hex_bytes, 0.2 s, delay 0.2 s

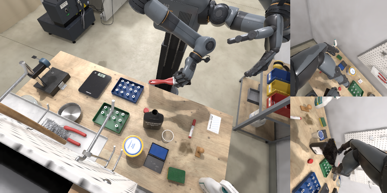R 184 625 462, -62 78 5, -11 -2 -99, 29, tips 16 14 124, 26 73 125, 6 45 63, -14 43 57. L 315 324 337, -77 60 -20, -50 -39 77, 96, tips 17 13 122, 29 -106 124, 6 -107 125, -18 -107 121. Camera 943, 3 87 50, 100 -4 0

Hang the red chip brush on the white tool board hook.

6D987B78572F86D691DB6800800800800800800800800800800800800800800800800800800000800800800800800800800800800800800800
